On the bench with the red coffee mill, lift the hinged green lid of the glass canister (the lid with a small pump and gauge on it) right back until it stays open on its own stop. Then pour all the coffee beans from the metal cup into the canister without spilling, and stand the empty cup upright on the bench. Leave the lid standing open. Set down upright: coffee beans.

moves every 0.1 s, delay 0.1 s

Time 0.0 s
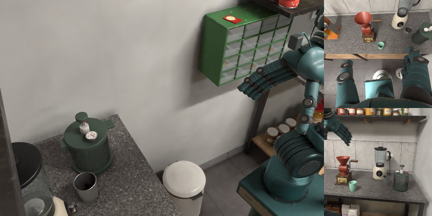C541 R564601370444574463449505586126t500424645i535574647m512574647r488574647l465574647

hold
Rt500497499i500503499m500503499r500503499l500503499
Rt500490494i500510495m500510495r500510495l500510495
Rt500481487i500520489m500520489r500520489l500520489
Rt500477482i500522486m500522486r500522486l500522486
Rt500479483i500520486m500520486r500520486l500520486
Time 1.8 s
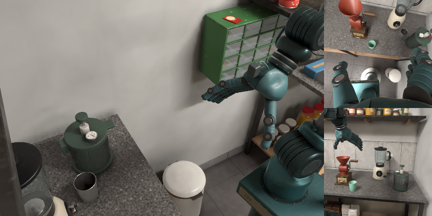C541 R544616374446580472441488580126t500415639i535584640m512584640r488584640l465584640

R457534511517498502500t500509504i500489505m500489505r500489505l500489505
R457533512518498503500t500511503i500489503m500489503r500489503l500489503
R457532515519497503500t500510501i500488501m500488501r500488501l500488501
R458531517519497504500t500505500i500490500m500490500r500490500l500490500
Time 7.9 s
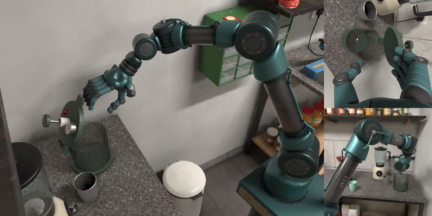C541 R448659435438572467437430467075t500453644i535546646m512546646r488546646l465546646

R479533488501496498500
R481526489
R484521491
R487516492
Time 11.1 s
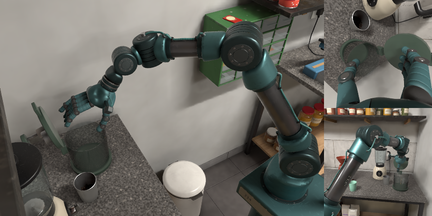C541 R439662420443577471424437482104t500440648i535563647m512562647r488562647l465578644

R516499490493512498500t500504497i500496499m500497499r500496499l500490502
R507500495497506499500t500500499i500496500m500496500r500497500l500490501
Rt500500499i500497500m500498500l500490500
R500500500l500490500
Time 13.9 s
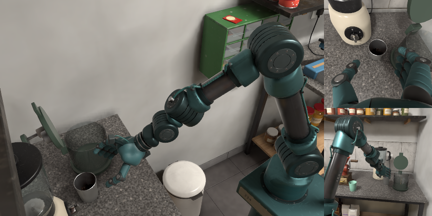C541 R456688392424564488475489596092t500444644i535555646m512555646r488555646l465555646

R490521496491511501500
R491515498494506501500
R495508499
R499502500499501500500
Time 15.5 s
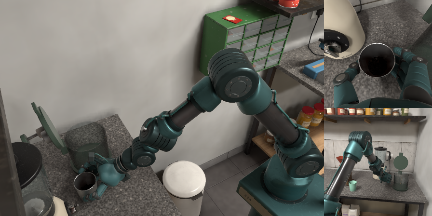C541 R438708389422562490488500599070t500453644i535541646m512542646r488542646l465541646

R500500500t500507500i500495500m500495500r500495500l500495500
Rt500497500i500501500m500500501r500501500l500500501
Rt500510500i500497500m500496500r500496500l500495500
Rt500523497i500492499m500489499r500490499l500491499
Rt500533493i500487498m500485497r500486498l500487498
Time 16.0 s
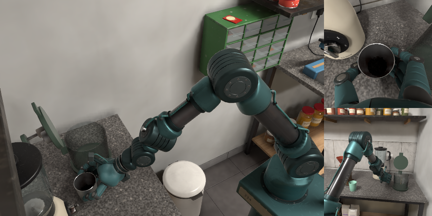C541 R438708389422561490488500599064t500455645i535535646m512538647r488537647l465536647

Rm500485497l500490498
Rt500534490i500484497m500479496r500480496l500488498
R500497500
R500490500
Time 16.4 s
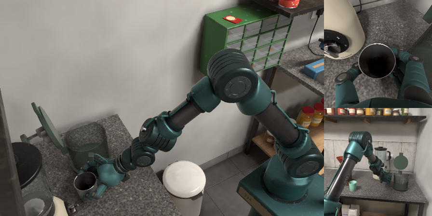C541 R438708389422562490488500599060t500458644i535533646m512537647r488536647l465530646

R500480500
R500470500
R500464500
R500461500
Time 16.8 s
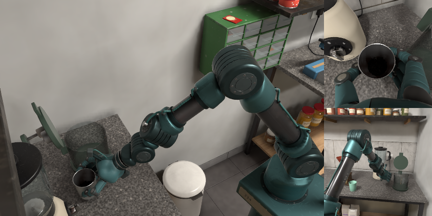C541 R438701389422562490488500599060t500458644i535532646m512536647r488535647l465529646

R500465500
R500473500
R499483500
hold
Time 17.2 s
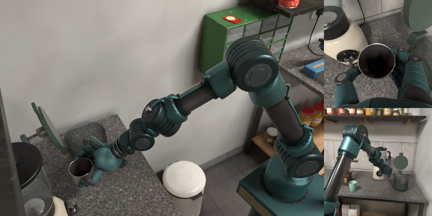C541 R438687389422562490488500599060t500458644i535532646m512536647r488535647l465529646

R500498500
hold
hold
R500489505502502501500
R500477511504504502500
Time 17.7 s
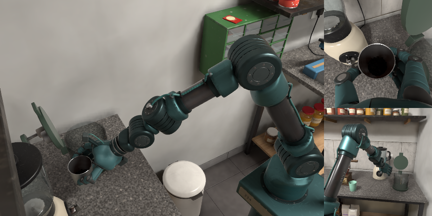C541 R438685389422562490488500599060t500458644i535532646m512536647r488535647l465529646

R500465520507506503500
R500462527509507503500
R501461534512508504500t500535490m500481496l500488497
R501467538514508504500
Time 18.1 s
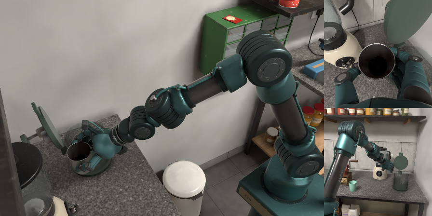C541 R438673397419559501496492600060t500458644i535532646m512536647r488535647l465529646

R500474541517508503500
R499481543518508501500
R500488541519508500500
R500493540519508499500
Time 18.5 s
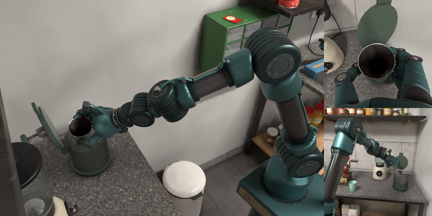C541 R438662413418553522507470595060t500458644i535532646m512536647r488535647l465529646

R499499535520507497500
R499502533520506496500
R499504529520506495500
R500505526519506494500
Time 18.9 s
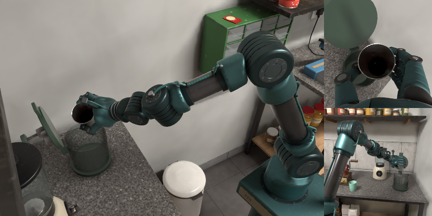C541 R438660429423547543513446583060t500458644i535532646m512536647r488535647l465529646

R499506521519505492500
R499506518519504491500
R499506515518504491500
R500506512518503490500
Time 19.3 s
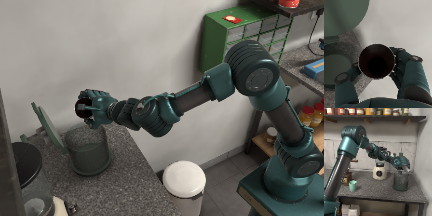C541 R438662438431541560512425565060t500458644i535532646m512536647r488535647l465529646

R500505509517502489500
R499504506517501489500
R498501503516499489500
R497501499516496488500
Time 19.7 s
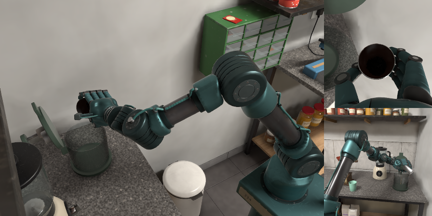C541 R438664443438534571501410544060t500458644i535532646m512536647r488535647l465529646

R497499498516495489500
R497500496516495489500
R497499496515495489500
R497499495514495490500
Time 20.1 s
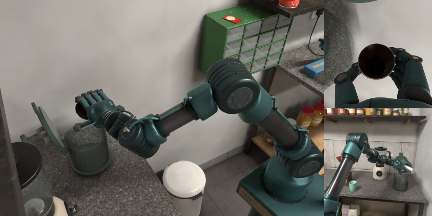C541 R437664442439528574484404523060t500458644i535532646m512536647r488535647l465529646

R497500496513496491500
R497501495512497492500
R498500496511497492500
R498499496510497492500
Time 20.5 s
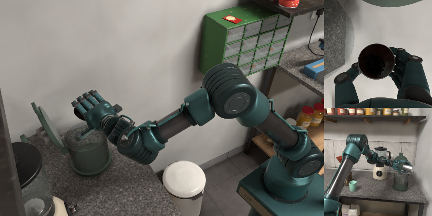C541 R435664440438522575471405504060t500458644i535532646m512536647r488535647l465529646

R498499497510498493500
R498499496510498493500
R498499496510498493500
R498498495509498493500
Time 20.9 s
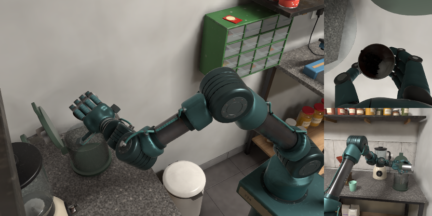C541 R434664439437518576461409489060t500458644i535532646m512536647r488535647l465529646

R498499495509498493500
R498499495509498493500
R498500496509499493500
R498500496509499493500
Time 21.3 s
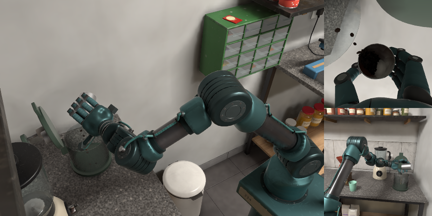C541 R434663437437514576452415476060t500458644i535532646m512536647r488535647l465529646

R498500496510499493500
R498500496510499493500
R498500495509499493500
R499500495509499493500
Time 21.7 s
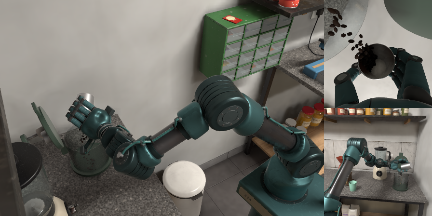C541 R433663435437510577445424465060t500458644i535532646m512536647r488535647l465529646

R499500496508499494500
R498501497507499495500
hold
R500500499
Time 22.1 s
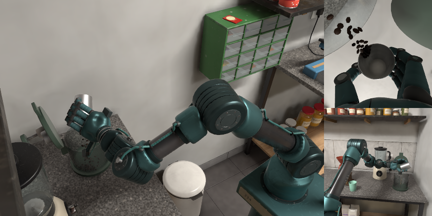C541 R432663434437507577439434456060t500458644i535532646m512536647r488535647l465529646

hold
hold
hold
hold
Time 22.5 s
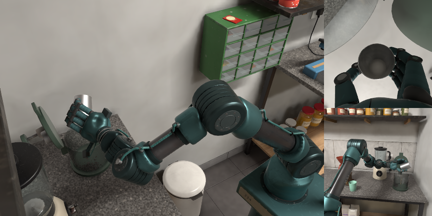C541 R432663433436507577439435455060t500458644i535532646m512536647r488535647l465529646

hold
hold
hold
hold
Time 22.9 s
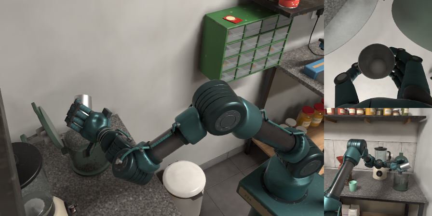C541 R432663433436507577439435455060t500458644i535532646m512536647r488535647l465529646

R500492496495498503500
R501485493490496507500
R502480490486494510500
R502482489484494510500
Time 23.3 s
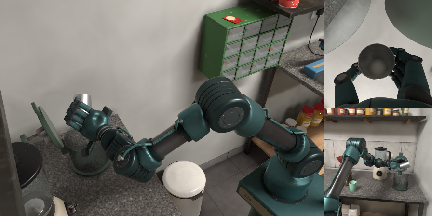C541 R432660432434509575443429458060t500458644i535532646m512536647r488535647l465529646

R502482487482494510500
R503484487482495510500
R503486486482495510500
R502488485482495509500
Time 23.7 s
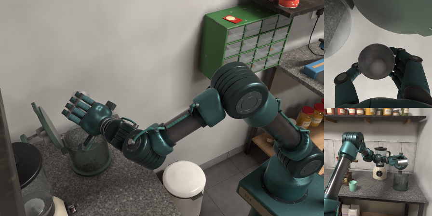C541 R433653427427515566457414473060t500458644i535532646m512536647r488535647l465529646

R502490485481495508500
R502492485481496508500
R503494485481496507500
R503496484481496507500
